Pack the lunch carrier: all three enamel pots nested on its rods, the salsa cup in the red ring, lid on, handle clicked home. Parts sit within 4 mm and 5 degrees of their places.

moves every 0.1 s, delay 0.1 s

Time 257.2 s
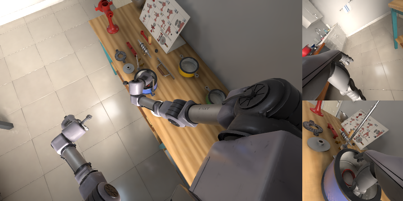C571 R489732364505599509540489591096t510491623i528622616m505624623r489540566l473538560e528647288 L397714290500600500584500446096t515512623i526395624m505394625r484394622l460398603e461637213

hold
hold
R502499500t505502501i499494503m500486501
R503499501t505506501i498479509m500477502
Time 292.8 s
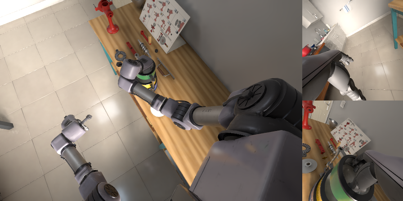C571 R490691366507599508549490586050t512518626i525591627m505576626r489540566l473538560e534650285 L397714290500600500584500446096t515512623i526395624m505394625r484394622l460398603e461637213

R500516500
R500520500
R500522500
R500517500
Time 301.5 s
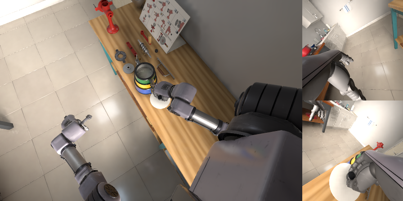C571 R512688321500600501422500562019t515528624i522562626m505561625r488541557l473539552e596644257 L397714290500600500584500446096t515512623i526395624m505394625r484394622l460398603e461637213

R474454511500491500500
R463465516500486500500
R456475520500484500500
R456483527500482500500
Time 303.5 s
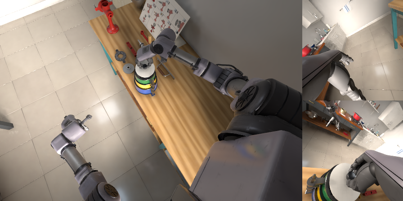C571 R491685366500600500400500497019t515528624i522562626m505561625r488542556l472540551e577635316 L397714290500600500584500446096t515512623i526395624m505394625r484394622l460398603e461637213

R499505500495500502500
R499508500
R500510500
R499511499
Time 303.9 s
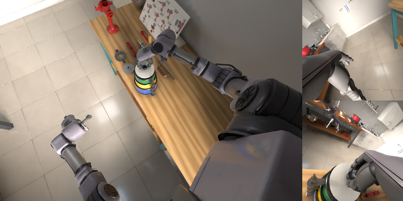C571 R490687365498600496400498497019t515528624i522562626m505561625r488542556l472540551e576635317 L397714290500600500584500446096t515512623i526395624m505394625r484394622l460398603e461637213

R500510500
hold
hold
R500500500
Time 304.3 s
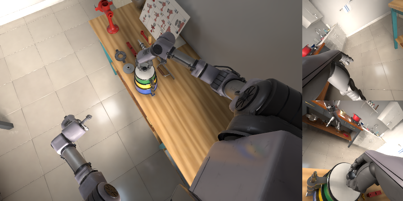C571 R490691365498600496400498497019t515528624i522562626m505561625r488542556l472540551e574637315 L397714290500600500584500446096t515512623i526395624m505394625r484394622l460398603e461637213

hold
Ri499483493m500489495r500501500l500501499
hold
Rt502514496i499491497m500494498
R500501500t501500500i500500501m500499500r500499500l500499501
Rt500499500i500501500m500501500
hold
Rt499500500i500501500m500501500
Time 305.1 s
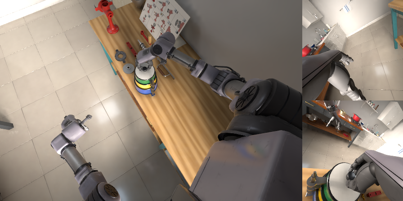C571 R490691365498600496400498497022t515526624i522563626m505562625r488542556l472540551e574637315 L397714290500600500584500446096t515512623i526395624m505394625r484394622l460398603e461637213

R500501500i500501500m500501500
Rt500496500i500505500m500506500r500500501
Rt501492500i501509500m500511500r500499505l500499504
R500494500t501491500i501510500m500511500r500499505l500498505
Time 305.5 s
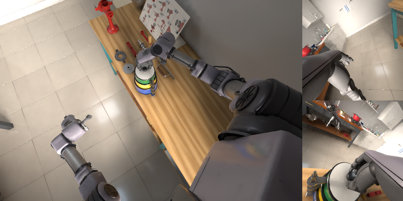C571 R490691365498600496400498497025t514525624i522565626m505564625r488542556l472539552e574637315 L397714290500600500584500446096t515512623i526395624m505394625r484394622l460398603e461637213

R500483500t500496500r500499506l500498505
R500471500r500499505l500499504
R500462500t500501500r500499504l500500503
R500461500r500500503
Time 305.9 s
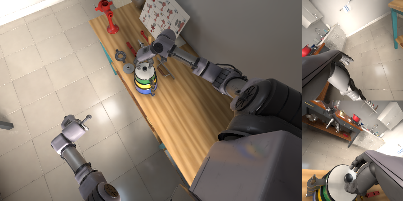C571 R490685365498600496400498497043t515517624i523575626m505575625r489540563l473537557e576635317 L397714290500600500584500446096t515512623i526395624m505394625r484394622l460398603e461637213

R501468501
R500480500
R500491500
hold
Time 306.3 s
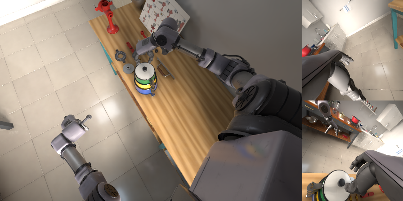C571 R490671366498600496400498497042t515518624i523575626m505575625r489540566l473538559e581629323 L397714290500600500584500446096t515512623i526395624m505394625r484394622l460398603e461637213

hold
hold
B501497501
B502487504
B503474510
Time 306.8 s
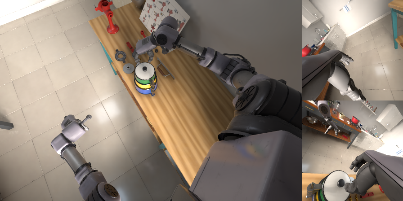C571 R490671366498600496400498497042t515518624i523575626m505575625r489540566l473538559e581628325 L397714290500600500584500446096t515512623i526395624m505394625r484394622l460398603e462637214

R501499502 B505461515
B507450519
B508441522
B509438523
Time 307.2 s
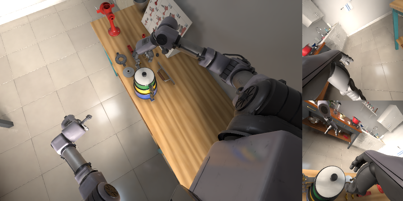C571 R490670369498600496400498497042t515518624i523575626m505575625r489540566l473538559e581627327 L397713293500600500584500446096t515512623i526395624m505394625r484394622l460398603e462636216

B509436524
B509440523
B508445521
B506454517
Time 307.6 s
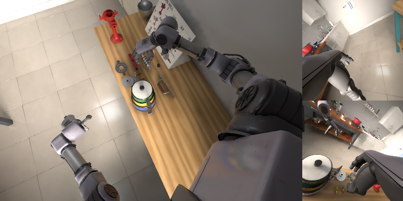C571 R488671368498600496400498496042t515518624i523575626m505575625r489540566l473538559e579628327 L396714292500600500585500447096t515512623i526395624m505394625r484394622l460398603e461637215

B505464514
B503479509
B501492504
hold
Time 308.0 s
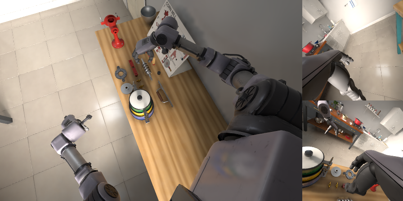C571 R490670365498600496400498497042t515518624i523575626m505575625r489540566l473538559e581627323 L397713289500600500584500446096t515512623i526395624m505394625r484394622l460398603e462636212

hold
hold
hold
hold
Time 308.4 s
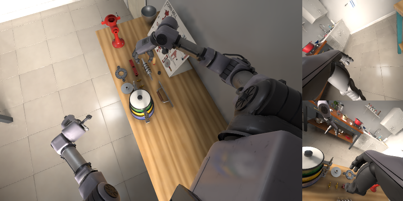C571 R491670364498600496400498497042t515518624i523575626m505575625r489540566l473538559e581627322 L397713289500600500584500446096t515512623i526395624m505394625r484394622l460398603e462636212

R507511496500498501500t500502500i500496499m500498500
R514523493500495502500t500505500i500495499m500495500
R522535489500493503500
R525541487501492504500t500502500i500499500m500499500
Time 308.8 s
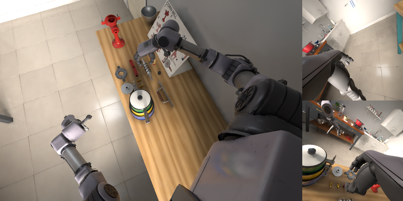C571 R494675363497600496400496494038t515520624i523572625m505573625r489540566l473538559e584627321 L397713289500600500584500446096t515512623i526395624m505394625r484394622l460398603e462636211

R528545485501491504500t501511498i500495499m500496498r500500498l500500499
R528545485500490504500t500501500i500499500m500499500r500499500l500500501
R528546485500490504500t501508498i500497499m500495499r500500499l500500499
R528547485500490504500t500496501i500502501m500501501r500500501l500500501
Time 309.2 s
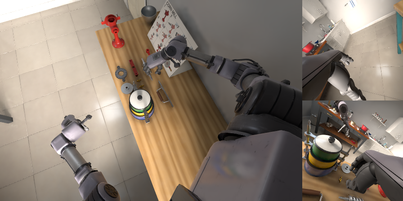C571 R504693357492600496402491481026t515528623i522568624m505569624r489540565l473538559e592627316 L397713289500600500584500446096t515512623i526395624m505394625r484394622l460398603e462636212

R528546485500491504500
R528545486500491504500
R528545486499490504500
R526544486499490504500
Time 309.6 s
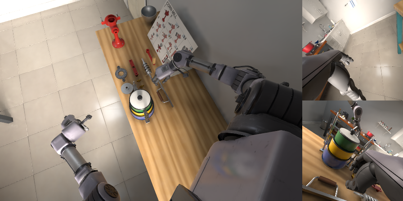C571 R518715350485599494407484467031t515524624i523570625m505570625r489540566l473538560e591632310 L397713289500600500584500446096t515512623i526395624m505394625r484394622l460398603e462636212

R520534489500493503500
R516526492500495502500
R509513496500497501500
R503504499
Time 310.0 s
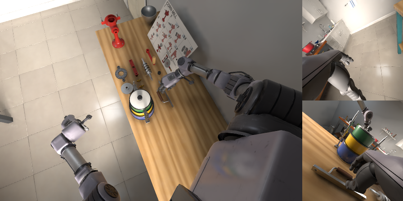C571 R525727346482598491411480459031t515524624i523570625m505570625r489540566l473538560e586635309 L397713288500600500584500446096t515512623i526395624m505394625r484394622l460398603e462636212

hold
hold
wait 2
R499500500
R499500499
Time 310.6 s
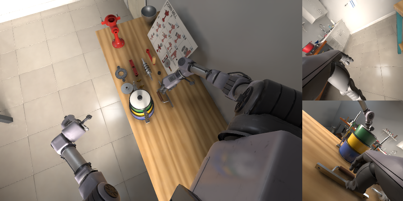C571 R526728345482598491412480458031t515524624i523570625m505570625r489540566l473538560e586636309 L397713289500600500584500446096t515512623i526395624m505394625r484394622l460398603e462636212

hold
hold
hold
R500510501
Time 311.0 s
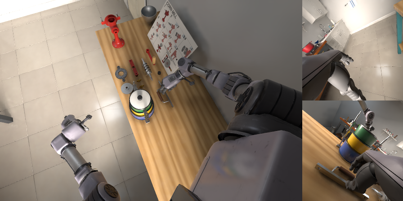C571 R525728345482598491412480458031t515524624i523570625m505570625r489540566l473538560e586636309 L397713289500600500584500446096t515512623i526395624m505394625r484394622l460398603e462636211

R500520501
R500524500501500499500
R500521500501499499500
R501513501
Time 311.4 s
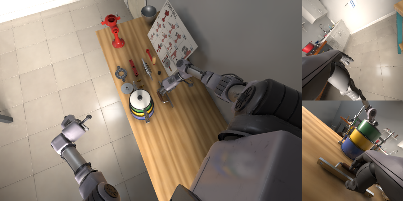C571 R526736345482598492412481458031t515524624i523570625m505570625r489540566l473538560e579638309 L397713289500600500584500446096t515512623i526395624m505394625r484394622l460398603e462636212

R500505500500500500500
hold
hold
R500501501t500502500i500498500m500499500
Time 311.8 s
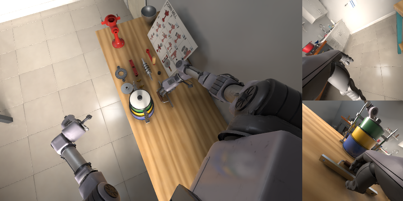C571 R526738345482598492412480457031t515524624i523570625m505570625r489540566l473538560e574639310 L397713289500600500584500446096t515512623i526395624m505394625r484394622l460398603e462636212

R500502500t500505500i500495500m500495500
hold
Rt500505500i499495500m500495500
Rt500504500i499495500m500495500
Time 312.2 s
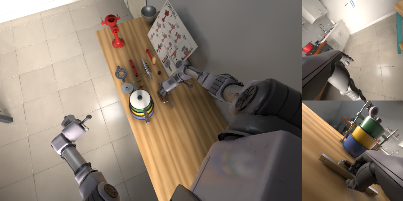C571 R526739345482598492412481457021t515529624i522565625m505565625r489540566l473538560e573639310 L397713289500600500584500446096t515512623i526395624m505394625r484394622l460398603e462636212

Rt500504500i499495500m500495500
Rt500504500i499494500m500495500
Rt499504500i499494500m500495500
Rt499504500i499494500m500495500
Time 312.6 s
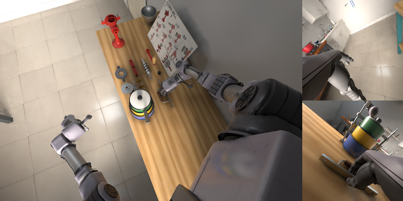C571 R526739345482598492412481457011t516533624i522559626m505560625r489540566l473538560e574639310 L397713289500600500584500446096t515512623i526395624m505394625r484394622l460398603e462636211

Rt500504500i499494500m500495500
Rt500505500m500495500
Rt501503499i500497499m500499499
Rt501511496i500494497m500496497r500500498l500500498
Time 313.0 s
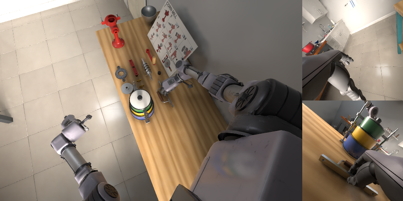C571 R526739345482598492412480457005t515535625i521555626m505555626r489540566l473538560e574639310 L397713289500600500584500446096t515512623i526395624m505394625r484394622l460398603e462636211

R501501500t502517493i499491496m500493496r500500497
Rt502519493i499490496m500492496l500500497
R501499499i499489496m500492496r500500497
R505497492501500498500r500500497l500500498
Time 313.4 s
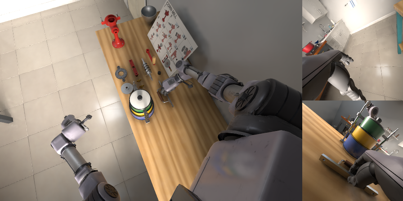C571 R526739345482598492412481457003t515537624i521555626m505555625r489540563l473538557e574639310 L397713289500600500584500446096t515512623i526395624m505394625r484394622l460398603e462636211

R510496484501500497500l500500498
R515496476502500496500r500500497l500500498
R516496473502501495500
R516497471502501495500r500501497l500501498
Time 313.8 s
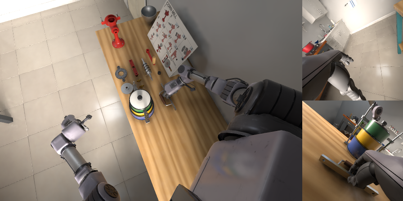C571 R532737337489599494411487457003t514537624i521555626m505555625r489540559l473538555e588638302 L397713289500600500584500446096t515512623i526395624m505394625r484394622l460398603e462636212

R516499471503500495500
R516501471503500495500
R516502472502500495500r500501499l500501498
R514504476502500495500
